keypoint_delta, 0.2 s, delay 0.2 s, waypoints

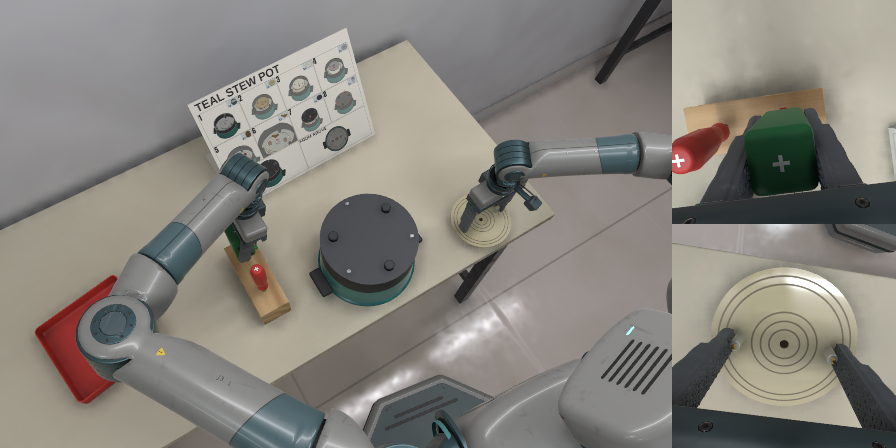R 360 1195 579, 0 100 0, -86 0 -51, 101. L -211 1075 447, -18 98 -11, -51 0 86, 42. Base. Camera 1227, 0 91 42, 100 0 0

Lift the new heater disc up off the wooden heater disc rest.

R500501499491499497509499506 L501501500504500491494500508 B500500500
